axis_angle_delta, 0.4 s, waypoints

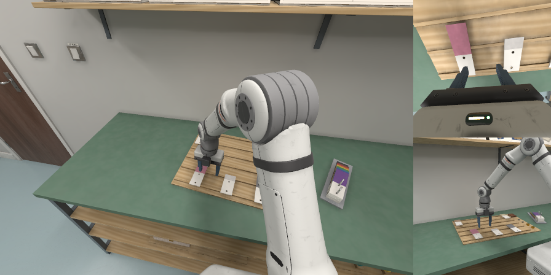R 496 253 85, 0 0 -100, -14 -99 0, 65. Base. Camera 7 167 698, 75 15 -65, 19 -98 0

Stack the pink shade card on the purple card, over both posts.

position: -0.3 5.3 -3.8; rotation: 0.33 0.11 0.94 1.6
base: 0.0 0.0 0.0
